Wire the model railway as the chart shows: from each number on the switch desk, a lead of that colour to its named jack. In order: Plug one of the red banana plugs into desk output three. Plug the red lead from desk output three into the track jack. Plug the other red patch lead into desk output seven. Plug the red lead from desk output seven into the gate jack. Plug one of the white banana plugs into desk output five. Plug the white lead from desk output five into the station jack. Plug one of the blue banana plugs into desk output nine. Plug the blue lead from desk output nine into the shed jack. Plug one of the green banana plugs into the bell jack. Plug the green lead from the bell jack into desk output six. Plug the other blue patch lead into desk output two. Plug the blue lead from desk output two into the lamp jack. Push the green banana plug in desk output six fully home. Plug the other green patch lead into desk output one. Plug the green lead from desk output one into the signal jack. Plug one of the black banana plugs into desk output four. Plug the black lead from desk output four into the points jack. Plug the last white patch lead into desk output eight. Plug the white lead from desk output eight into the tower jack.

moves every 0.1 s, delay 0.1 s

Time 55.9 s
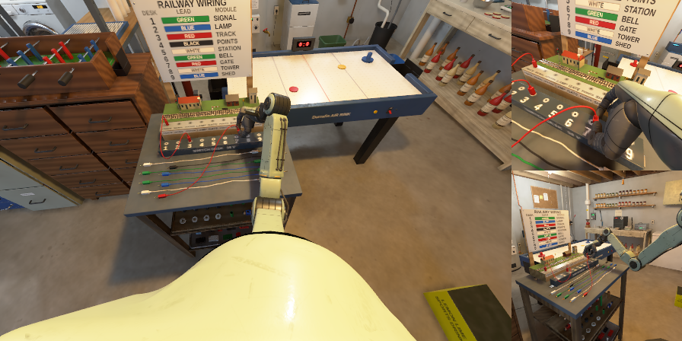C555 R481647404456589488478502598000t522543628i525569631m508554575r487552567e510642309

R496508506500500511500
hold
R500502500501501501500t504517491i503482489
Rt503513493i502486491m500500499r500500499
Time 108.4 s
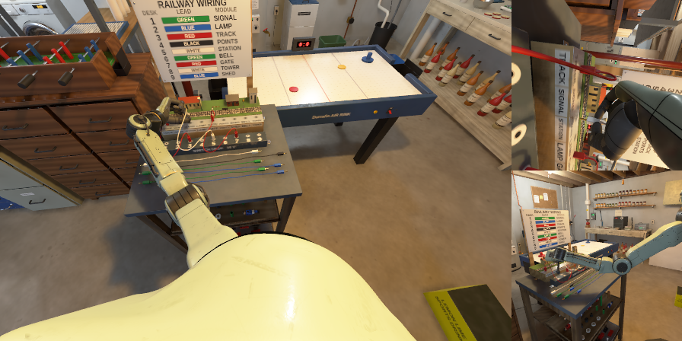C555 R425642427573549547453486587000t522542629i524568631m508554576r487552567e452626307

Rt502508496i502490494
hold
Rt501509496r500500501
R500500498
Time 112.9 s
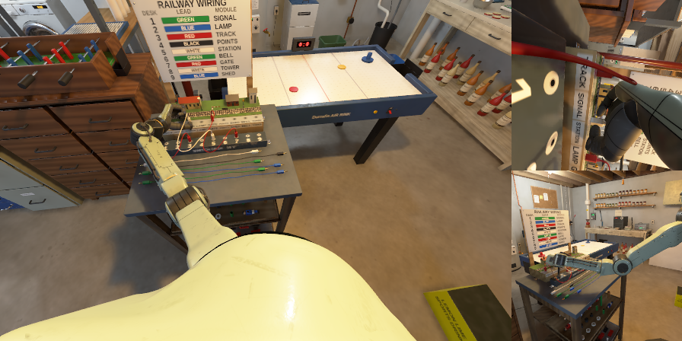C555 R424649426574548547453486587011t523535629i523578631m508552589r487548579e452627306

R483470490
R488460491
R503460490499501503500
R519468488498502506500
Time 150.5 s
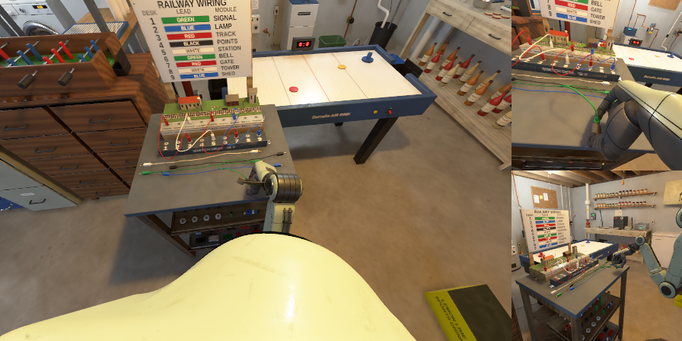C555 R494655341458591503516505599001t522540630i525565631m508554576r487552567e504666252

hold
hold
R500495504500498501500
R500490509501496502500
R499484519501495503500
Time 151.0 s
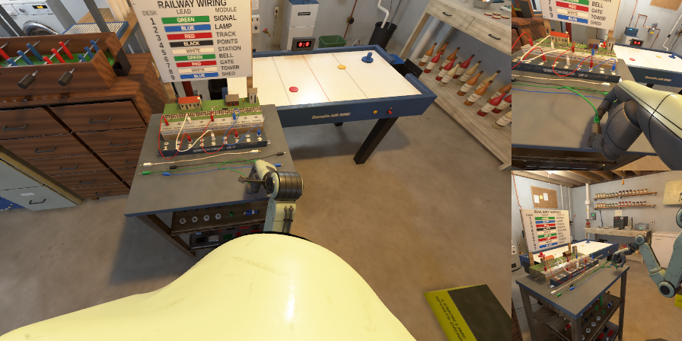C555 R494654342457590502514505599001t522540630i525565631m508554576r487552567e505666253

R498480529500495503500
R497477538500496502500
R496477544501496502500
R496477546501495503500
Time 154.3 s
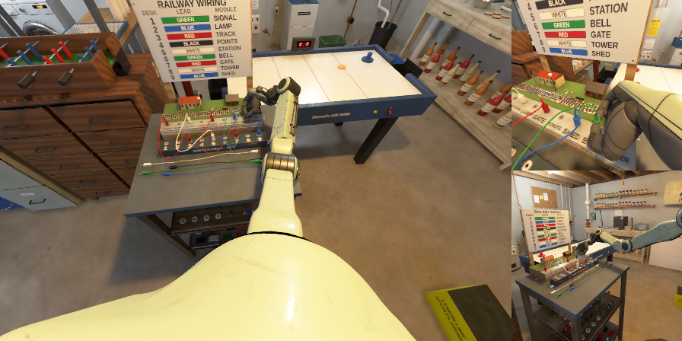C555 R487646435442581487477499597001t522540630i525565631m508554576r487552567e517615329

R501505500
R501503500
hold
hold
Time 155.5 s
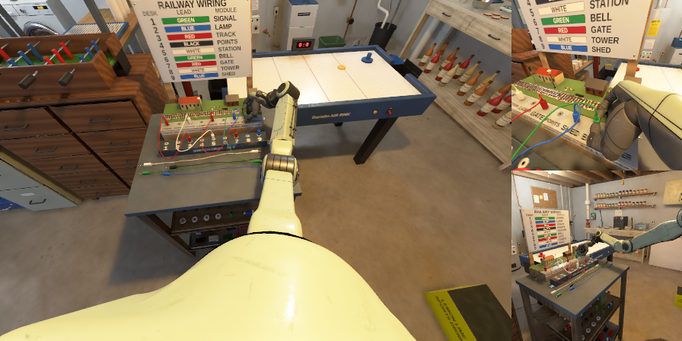C555 R487650435442581488477498597001t524540629i525565631m508554576r487552567e517616330

hold
hold
R499506500
R501501500
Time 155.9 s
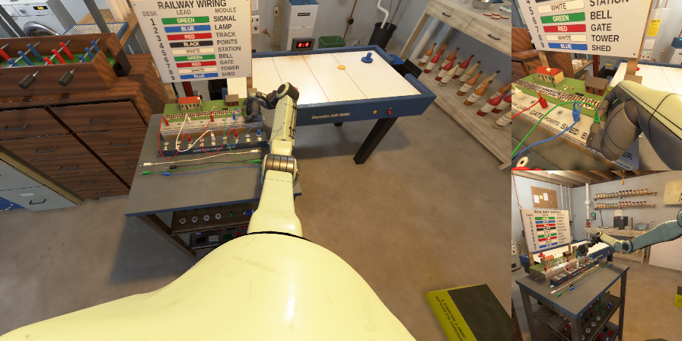C555 R487651435442581488477498597001t524540629i525565631m508554576r487552567e516616330

R501498500
R501497500
R500497500
R500497500
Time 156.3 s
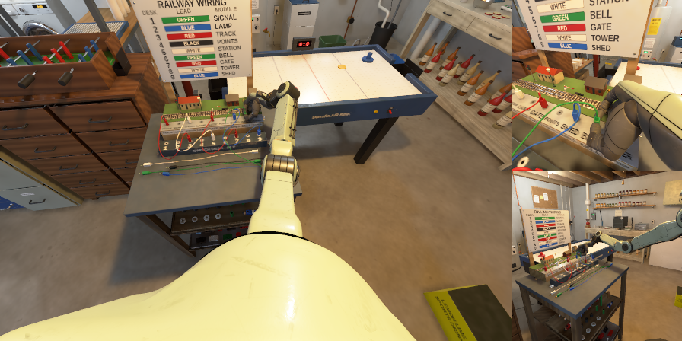C555 R487650434443581487477499597001t523540630i525566631m508554576r487552567e517617329

hold
hold
R500504500
R500510500
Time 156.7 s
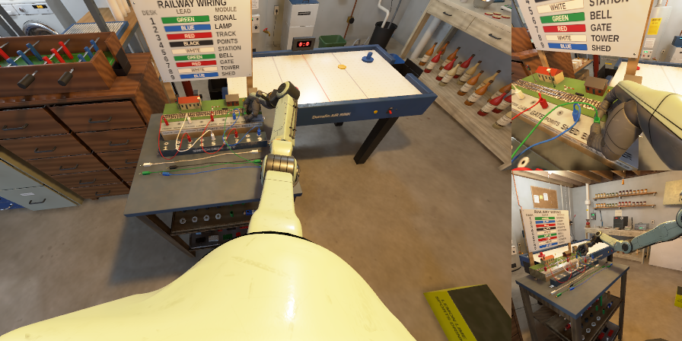C555 R487650434442581487477499597001t523540630i525566632m508554576r487552567e517617329

R501509500
R500506500t501517491i503484490
Rt500506497i501494497
Rt500499500i500500501
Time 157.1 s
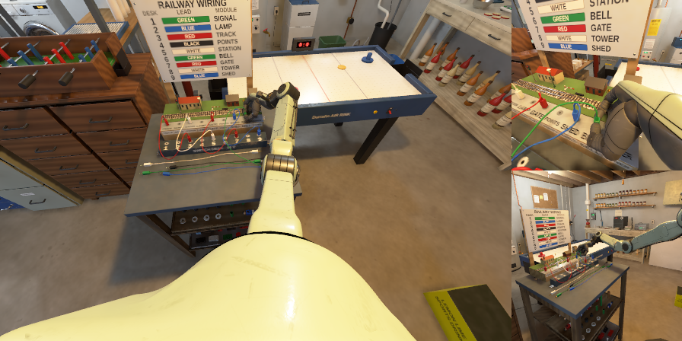C555 R487651435442581488477498597001t523540629i525565631m508554576r487552567e517616329

R500505500i500501500
Rt500499500i500502500
hold
Rt499497500i499503500
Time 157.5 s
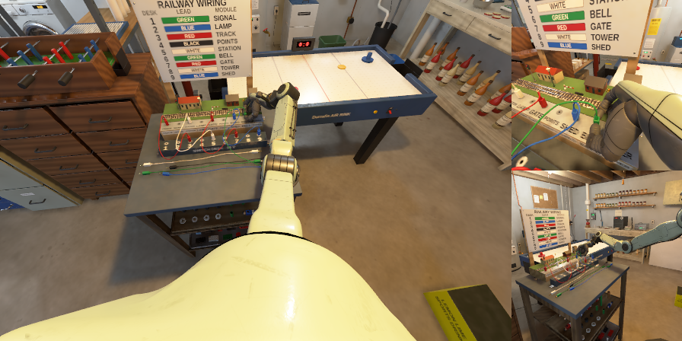C555 R487651435442581487477498597004t523538629i525567631m508554576r487552567e517616329

Rt499494500i498508500m500499504r500498503
Rt499493499i498510499m500498508r500497507
Rt499497499m500498509r500498508
R501500500500500499500t500501500i500503500m500500508r500499506
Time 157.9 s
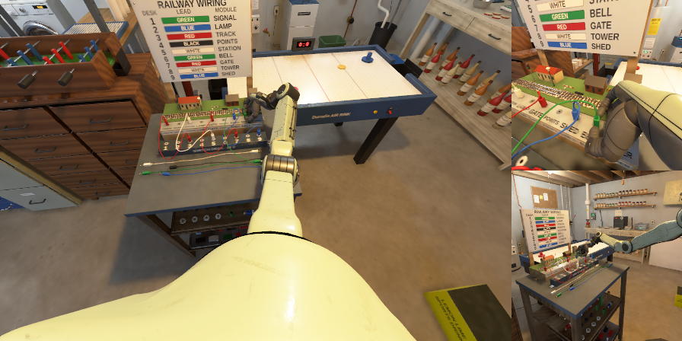C555 R487651435442581488477498597014t522531629i523576631m508552582r487549572e517617329

R505494501499503494500t500504500m499500506r500499505
R510484501498506488500r500500506
R513472496499507486500
R514466489499507486500t500501500r500500502
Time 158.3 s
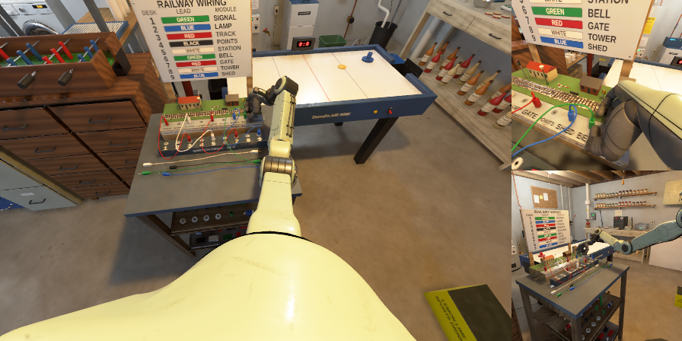C555 R491647434452587490483502599011t522535629i524578631m508552589r487548579e515618328

R513469481498507486500
R511477474498506487500r500500499
R510483470498506487500
R509489464498506486500
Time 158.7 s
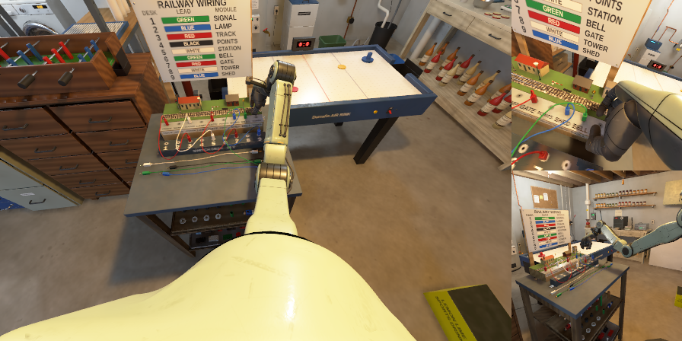C555 R497635425470595493495505600010t522536629i524578631m507552589r487548580e512622326

R509496459498507486500
R509503455497507485500
R508508454497507484500
R508513455497507484500
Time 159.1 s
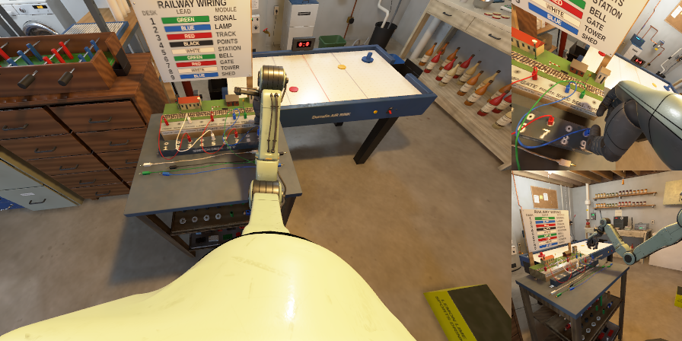C555 R502634407490599495509506599010t522536629i524578631m507552589r487548580e507633318

R507517455496508484500
R507520456496508483500
R507523458497508483500
R506526459497508484500
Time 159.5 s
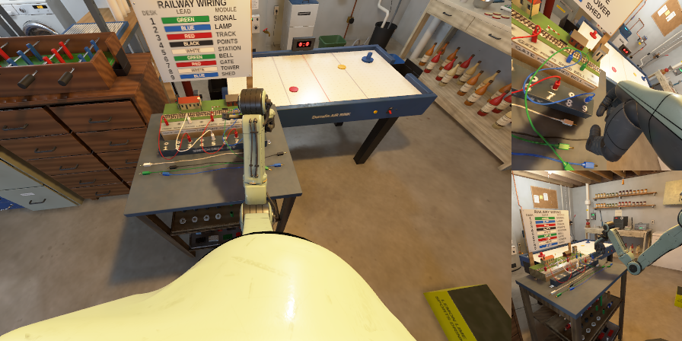C555 R507642387513599492523505597010t522536629i524578631m507552589r487548580e500645305

R506528462497508484500
R505529469497508483500
R503529477497507484500
R501519487497505489500
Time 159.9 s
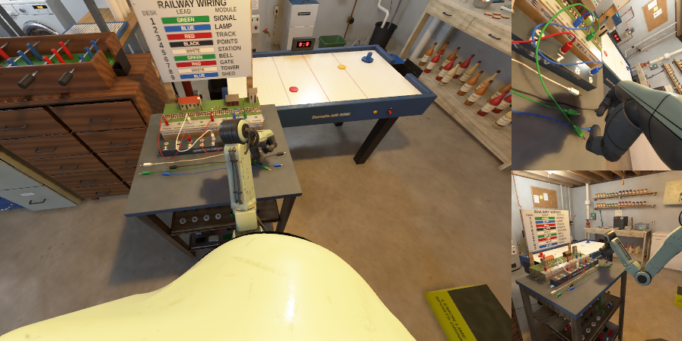C555 R510652373532594487534501594010t522536629i524578631m507552589r487548580e495655289

hold
R500501500
hold
R500501500t500501500i500499500
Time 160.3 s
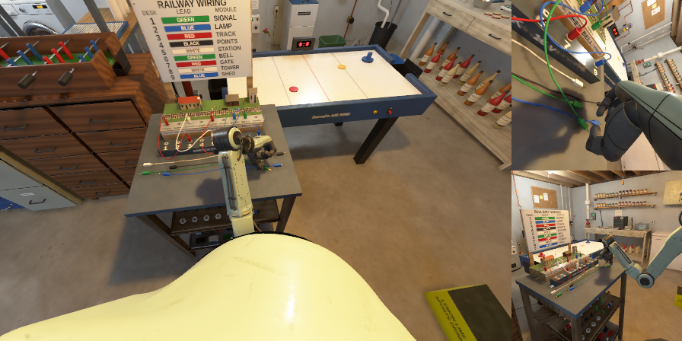C555 R510657369541590483539500592010t522536629i524578631m507552589r487548580e493657284

R502508500502501500500i500498499
R503516499505502500500
R503517499506502500500i500498499
R501515499506502499500i500500501
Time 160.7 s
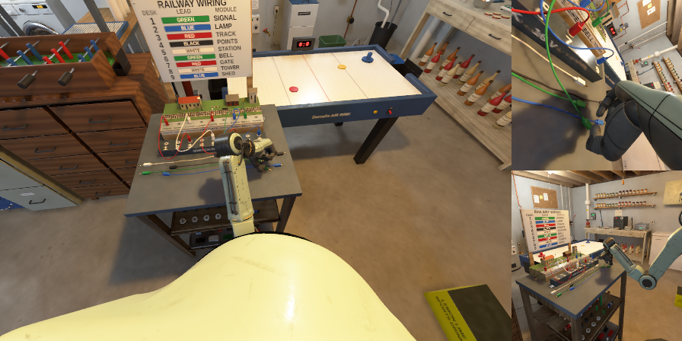C555 R511662369540590486540496591009t522536629i524576630m507552589r487548580e494659281

R500512500505502499500i500500501
R500508499503502500500
R498504494502501500500
R495502489i500500499
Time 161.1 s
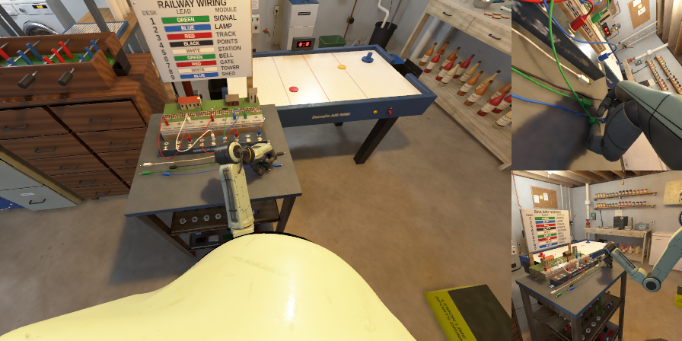C555 R511666369541591490543490590009t522537629i524576631m507552589r487548580e495661275

R493500487
R493500486
R494500486
R494500487
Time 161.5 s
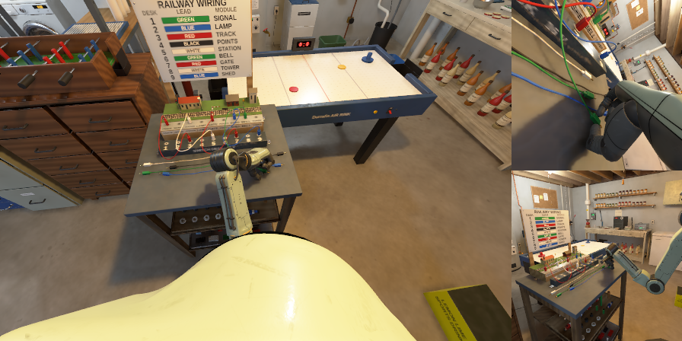C555 R509666363541591491543489590009t522537629i524576630m507552589r487548580e495663270

R496500490
R498500495499501499500
R498501499495502495500
R499502502491504490500
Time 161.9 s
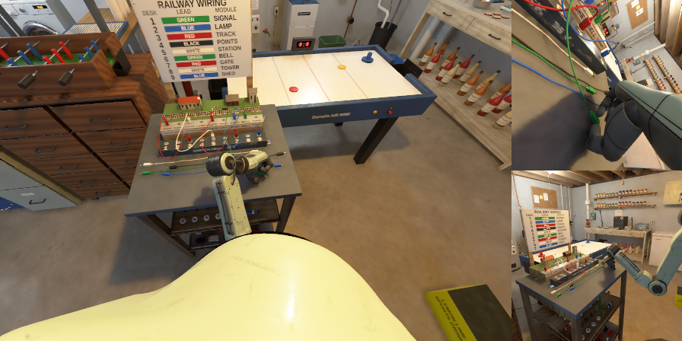C555 R507666360541591491543489589009t522537629i524576630m507552589r487548580e494663267

R499502503489505488500
R499502503489505488500
R499502503489505488500
R500502503489505487500
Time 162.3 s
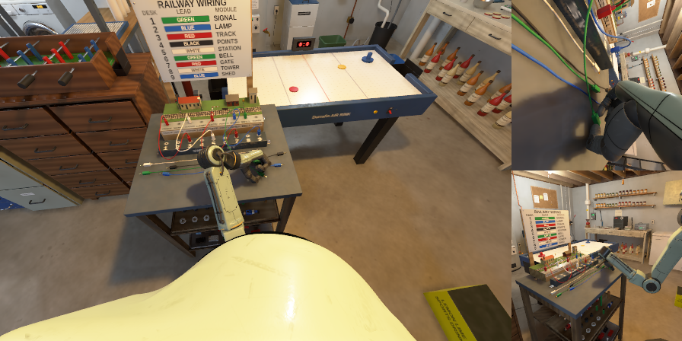C555 R507667360556578472549496587009t522537629i524576630m507552589r487548580e490661275

R499502503489505487500t500499500
R499502502490505488500
R500502501493503493500
hold
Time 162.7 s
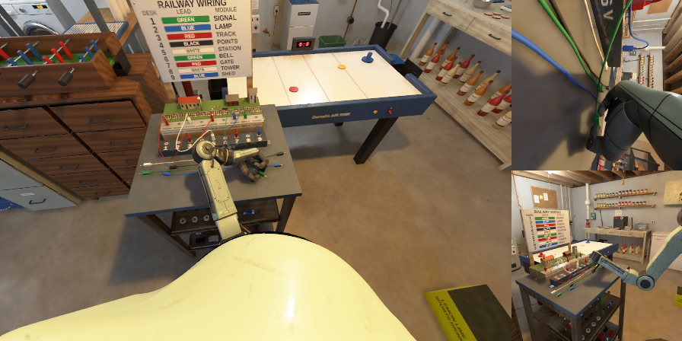C555 R508667360566561456555500583009t522536628i524576630m507552589r487548580e486657283

Ri500501501
Rt501501500i500500501
Rt500505500i500496501
hold
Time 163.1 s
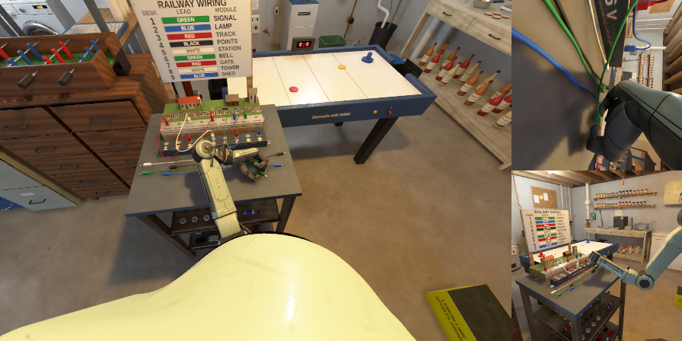C555 R507667360566560456555500583009t522536628i524576630m507552589r487548580e485656284

Ri500495500
Ri501495500
Ri501495500
Rt500502500i501495500
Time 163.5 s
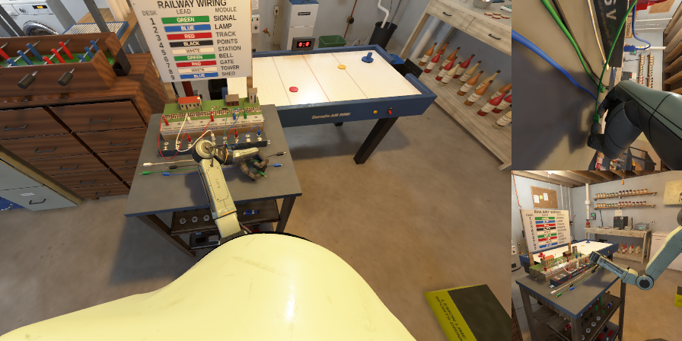C555 R507666361566560456555500583002t522541628i524572631m507552589r487548580e485656284

Rt500503500i500494500
Rt500504500i500497499
Rt501505497i501494496m500500499r500500499
Rt502512493i503487492m501500497r500500496
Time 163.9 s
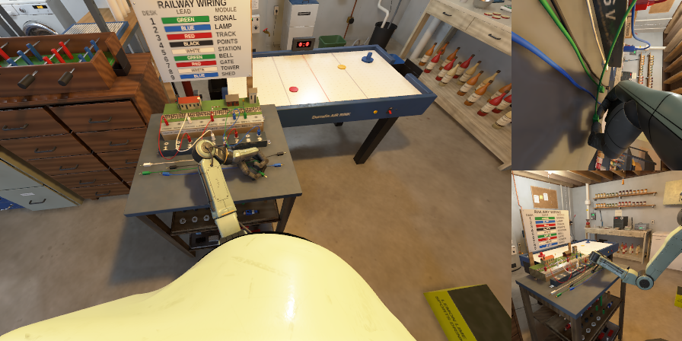C555 R507666361566560456555500583000t522543629i524570631m507552589r487548580e485656284

Rt503519489i504480488m501500496
Rt503518490i504481489m500500496r500500496
Rt503519489i504480488m500500496r500500497
Ri504480488m500500496r500500497
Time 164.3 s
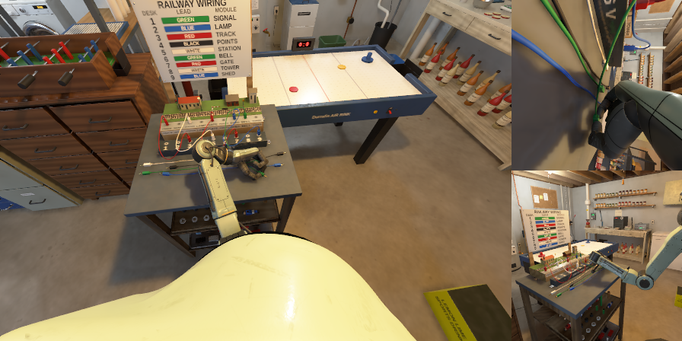C555 R508666361566560456555500583000t522543628i524570630m508552584r487549575e485656284

Rm500500496r500501497
Rm500500496r500501497
R500502500500499501500
R500499500501496505500m500501497r500501497
